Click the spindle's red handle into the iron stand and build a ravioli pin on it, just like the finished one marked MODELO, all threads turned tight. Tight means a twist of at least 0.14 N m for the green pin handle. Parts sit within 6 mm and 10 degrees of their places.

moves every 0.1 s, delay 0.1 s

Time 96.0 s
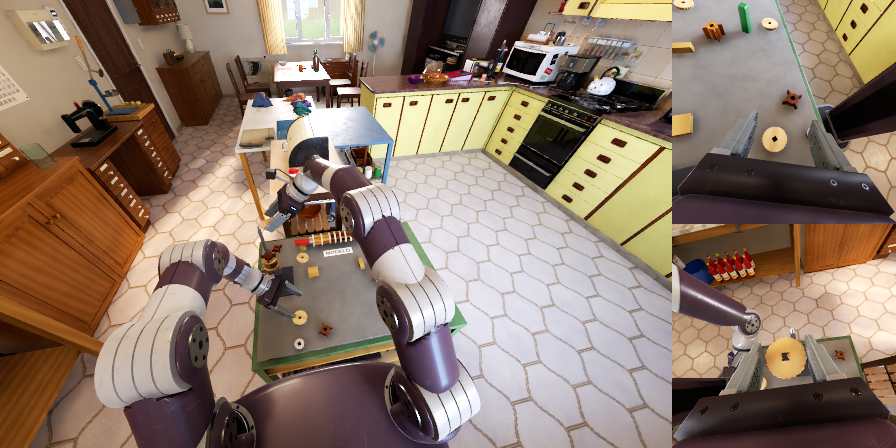C546 R447627373431570483477500597056e516570321 L473693333570569483477499403071e438593308

L542530480500510500500
L537527482500509500500
L529522486501508500500
L521515490501506500500
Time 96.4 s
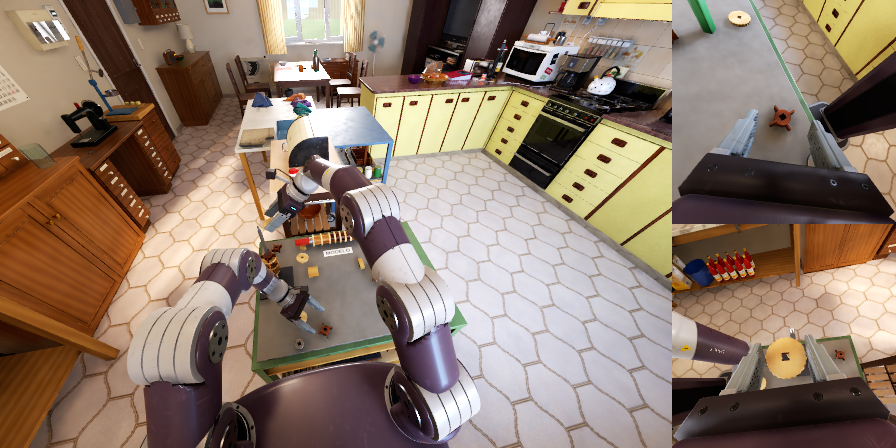C546 R447627372430570483477500597056e516570321 L489705325567569473464499407071e449602311

L514510493
L507504497500501500500
L502501499
hold
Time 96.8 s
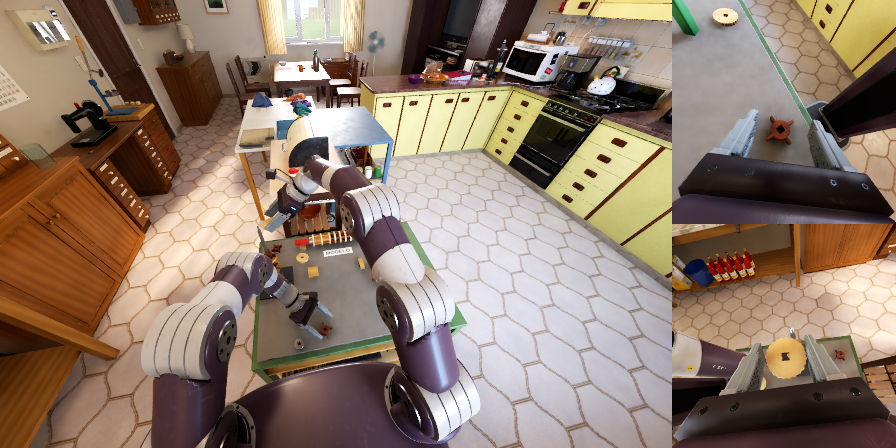C546 R447627373430570483477500597056e516570321 L492708324566569471461499408071e452605312

hold
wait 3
R501499498
hold
hold
